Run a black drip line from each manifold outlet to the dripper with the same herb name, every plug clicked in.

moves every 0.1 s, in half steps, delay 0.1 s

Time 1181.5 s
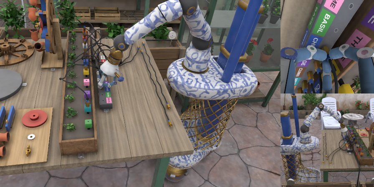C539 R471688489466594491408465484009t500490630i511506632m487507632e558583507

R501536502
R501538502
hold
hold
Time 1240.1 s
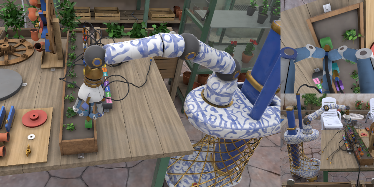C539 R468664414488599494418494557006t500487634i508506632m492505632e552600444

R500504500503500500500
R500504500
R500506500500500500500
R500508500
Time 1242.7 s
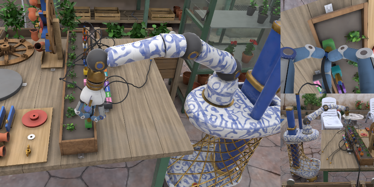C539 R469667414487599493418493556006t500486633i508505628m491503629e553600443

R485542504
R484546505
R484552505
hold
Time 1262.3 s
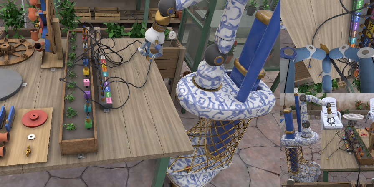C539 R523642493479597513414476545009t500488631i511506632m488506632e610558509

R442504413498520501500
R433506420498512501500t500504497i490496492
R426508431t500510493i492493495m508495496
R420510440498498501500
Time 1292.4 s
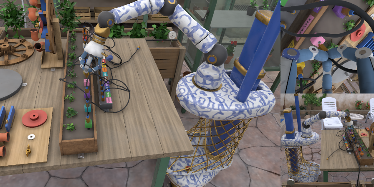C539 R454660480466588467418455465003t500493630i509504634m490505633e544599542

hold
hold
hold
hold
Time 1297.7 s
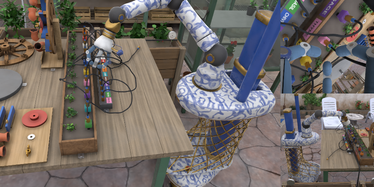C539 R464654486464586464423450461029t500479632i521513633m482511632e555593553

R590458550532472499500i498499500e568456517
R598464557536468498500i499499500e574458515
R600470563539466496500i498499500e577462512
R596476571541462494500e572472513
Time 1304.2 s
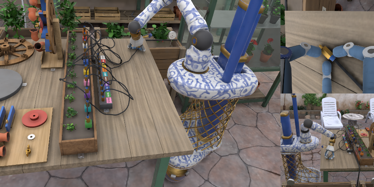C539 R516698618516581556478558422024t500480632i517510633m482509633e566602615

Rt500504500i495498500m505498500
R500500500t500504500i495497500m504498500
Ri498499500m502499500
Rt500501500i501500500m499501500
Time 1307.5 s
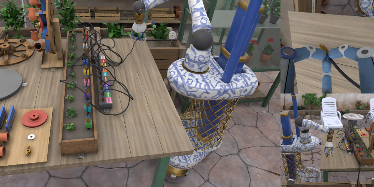C539 R517684621509595531475532409009t500488631i511505633m488506632e586597619

R506462475483510508500
R511444462473514510500e546490498
R514436455470514513500e553494500
R513432450468516514500e554496499
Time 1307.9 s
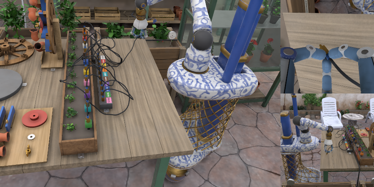C539 R518677615506598520468520408009t500488631i511505633m488506632e592595619

R513430448467518512500e552498499
R511432442470522513500e545494494
R508438431474530512500i487496490m513496490e539486488
R507444420482536509500e529474476
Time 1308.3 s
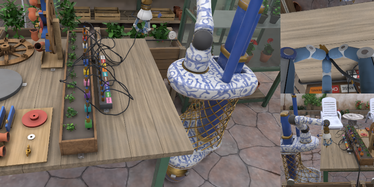C539 R521662603496600497454496411009t500488631i511505633m488506632e604593618

R503452408488542507500e520458463
R502458399491548504500e511448452
R502462396494550502500t500502500i487497490
R502462396495550504500
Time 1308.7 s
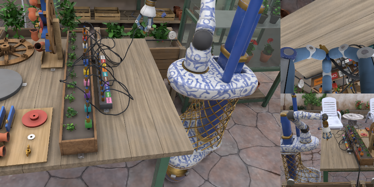C539 R522651583488599490430485430009t500488631i511505633m488506632e608584610

R501462394495552504500
R498464397495552504500t500506496i490494494m510495494
R490464397494552502500
R479464398495554504500
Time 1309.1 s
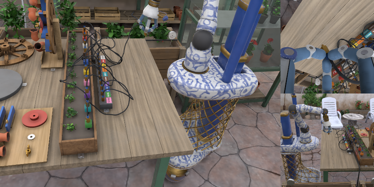C539 R522643561482598495409481462007t500488632i509505631m489506631e609572594

R463468400497556502500t500507496m511495493
R449474406497556502500i489495492
R435478414498556504500e443468390
R425480424498556504500e439478376
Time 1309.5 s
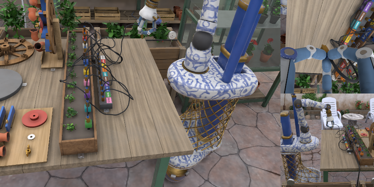C539 R515637540480598502402480503006t500489631i509505632m489505632e601562572

R418482431500552503500
R414486442498544501500
R410494453497534500500e432532336
R406502468496524498500e413548378
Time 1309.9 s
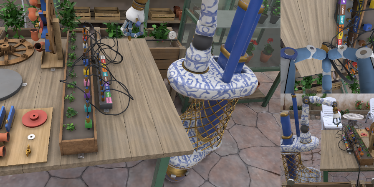C539 R499633524481598509411479540006t500489632i509505632m489505632e588560538

R405512484495514494500e400556417
R408516494494504492500i489494492m512495492e394564439
R410520503493498490500e392572453
R412522506493496490500e388580471
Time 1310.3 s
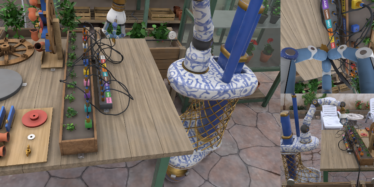C539 R479635519488599508415486551005t500491630i509504632m489505632e568572516

R413522508493494490500e386586498
R416520508493494490500e388588527
R423518508491494492500e391588552
R445516506492496493500e420574553
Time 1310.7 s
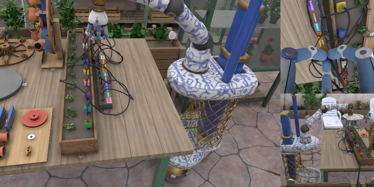C539 R460640520497600503413496549005t500491630i509504632m489505633e542591515

R475510504
hold
Rt500503498i492496494m509496494
hold
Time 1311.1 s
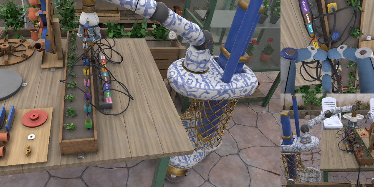C539 R453643520500600500412500547005t500491630i509504632m489505633e532601522

R500498500500498500500
Rt500503499
hold
hold
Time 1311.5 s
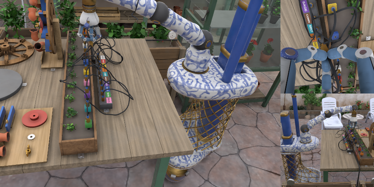C539 R453642520500600500412500547005t500491630i509504632m489504633e532601522

R502490499504500512500
R503476498509500526500
R495472494514502532500t500504498i490496494m510496494
R475480494514502532500i489495493m511496493
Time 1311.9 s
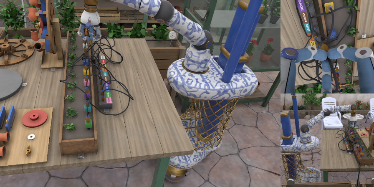C539 R453640520491600503412491546005t500491631i509504633m489504633e538596516

R468506494511500524500t500505497i488494492m512495492
R475532496506500515500t500506497i488494491m513495491
R484552499503500508500t500505497i489495492m512495492
R494562499t500506497i488494491m513495491
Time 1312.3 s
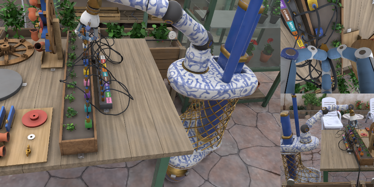C539 R447641519474596510416472546004t500491631i509504633m489504633e544594508

R499564498t500505497i489495492m512495492
R500562500i488495491
R500556507t500504497i490496493m510496493
R500546513t500504498
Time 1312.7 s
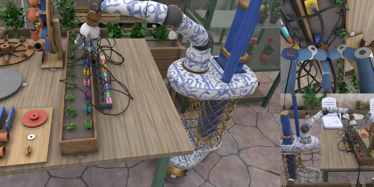C539 R446655519473596510416471546004t500491631i509504633m489504633e545598504

R498530521
R496514531
R498504524
hold
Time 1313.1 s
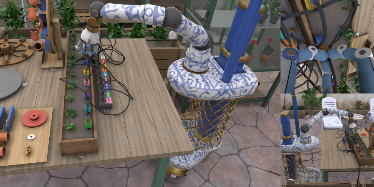C539 R446663523472596510416471546004t500492631i509504634m489504633e543599504

hold
R498498501
hold
hold
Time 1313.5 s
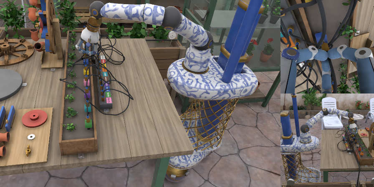C539 R446662524472596510416471546004t500492631i509504634m489504633e543599504

hold
hold
hold
hold
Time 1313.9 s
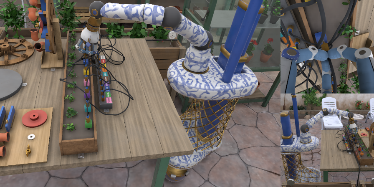C539 R446662524472596510416471546003t500492631i509504633m489504633e543599504

hold
hold
hold
hold
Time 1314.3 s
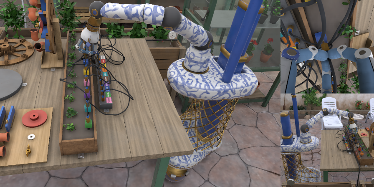C539 R446662524472596510416471546003t500492631i508504633m489504633e543599504

R502502499504500499500
R502504496512500499500
R502504496514500499500
R502504496512500499500
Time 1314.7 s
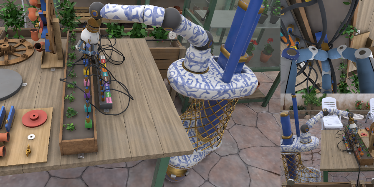C539 R446663524473595514416469544003t500492631i508504633m489504633e543600503

R502504499507500500500
R500506500
R500506500
R500506500
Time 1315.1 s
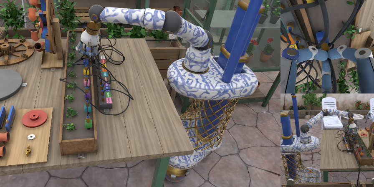C539 R446664524473594520416467543003t500492631i508504633m489504634e544602501

R500506500
R500506500
R500506500i490495493m511496493
R500508500t500504498i489494492m512495492
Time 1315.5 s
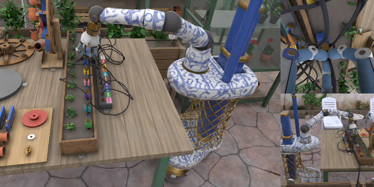C539 R446665524473594520416467543003t500492631i508504633m489504633e544603501

R500500500t500505496i487493490m514494490
R500498500
Rt500506496
hold
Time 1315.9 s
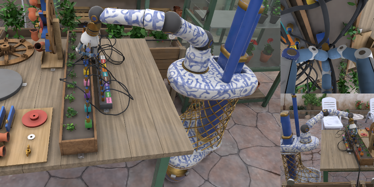C539 R446665524473594520416467542003t500493630i509504634m490504634e544603501

hold
hold
R500508500i486493490m514495490
R500514500t500510493i480490482m521491482
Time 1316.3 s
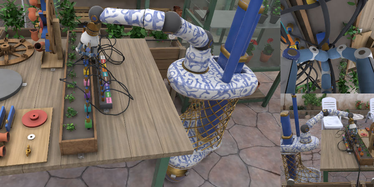C539 R446665524473594520416467542002t500494630i509504633m490503633e544603501

R500520500t500515487i474486471m527488472
R500524500t500517485i471485467m529486468
R500528500t500518484i469484464m531485464
R499534498
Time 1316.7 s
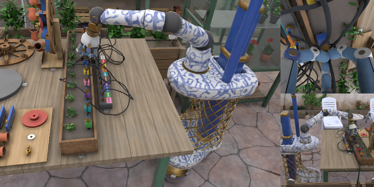C539 R446666524472594520416466542000t500496629i509503632m490502633e544603500

R499538498i468484465
R500538500500500497500t500516485m531485465
R502536499t500515487
Ri467482463
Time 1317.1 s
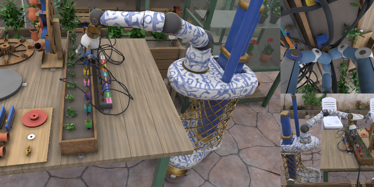C539 R446668524472594520416466542000t500500626i510505633m491504633e543604500

Rt500512491m531483463
Rt500512490
R503528500i468481463
R500514500t500505496i474485474m525487474
R500500500t500492504i490494491m509496491
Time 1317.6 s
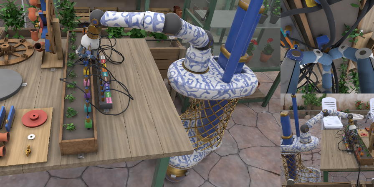C539 R446668524471594520416465542000t500501625i510506633m490505633e544604499

R500494500t500482507i504502498m496504498
R502490499t500482507i506505499m494506499
R504482499t500484506m493507500
R508474497t500490503m494505501
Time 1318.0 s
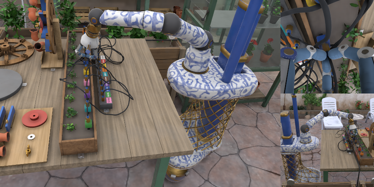C539 R446667524473594520416467542011t500486631i512506631m488506631e543604500

R514466492m497502501
R519456488
R523446488t500500501
R525440486t500502500
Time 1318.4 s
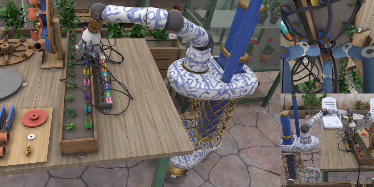C539 R449660522473594520416467542025t500477634i516509632m483510633e547600500

R526432488t500504499m501499500
R525426486t500504498
R522432489t500503499m502499500
R516442491
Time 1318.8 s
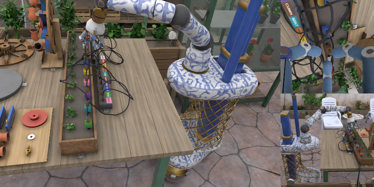C539 R454645519473594520416467542023t500480633i516509632m483510633e552594500

R509458496t500501500
R506474498
hold
R500498500
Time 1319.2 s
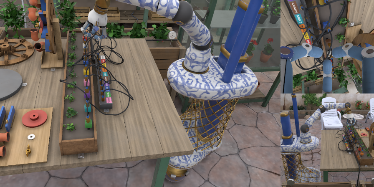C539 R457635518473594520416467542021t500482633i516509632m485509633e554591501

hold
hold
R538494497500472497500t500497500i502501500m497501500
R577490492499444496500t500492500i507504500m492504500
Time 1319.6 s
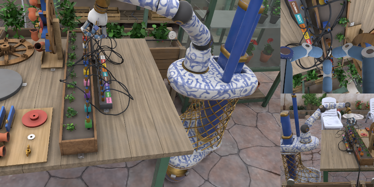C539 R457635518473594519414467540021t500482633i516509632m485509633e554591501

R600486493499432496500t500487500i512507500m488507500e612412529
R600488493501428494500t500486505i515508507m485508507
R600488490500424493500t500484512i515509513m485509513
R600488490500426493500
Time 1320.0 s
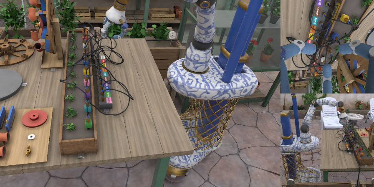C539 R479632516469595503405470491052t500467636i529517637m470517637e576573507

R590488493500434493500
R580490493501440494500
R577492492502442493500e547476572
R581492492501440492500t500499500e549494516
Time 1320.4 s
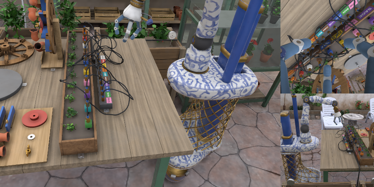C539 R498629514475596488420473446070t500458645i537522645m463522646e593561529

R584488489500436493500e555504486
R587486492501436494500e554506485
R581486494501440494500e546504488
R548490494499462496500e525502494
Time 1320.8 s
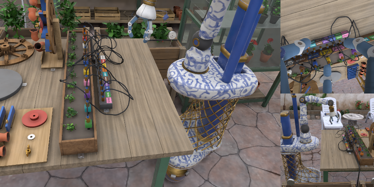C539 R517627512486597479453475415070t500457645i537522645m463522646e605561530

R516494498e506500501
Re498500501
R500498500
hold
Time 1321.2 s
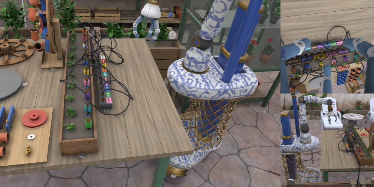C539 R521627511490597478463476411070t500457645i537522645m463522646e608561529

hold
hold
hold
hold
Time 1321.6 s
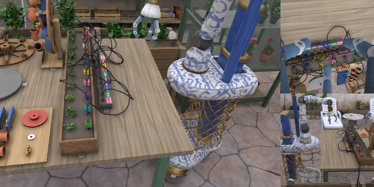C539 R521626511490597478462476411070t500457645i537522645m463522646e608561529

hold
hold
hold
hold
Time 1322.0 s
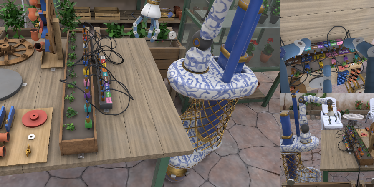C539 R521626511490597478462476411070t500457645i537522645m463522646e608561529

done
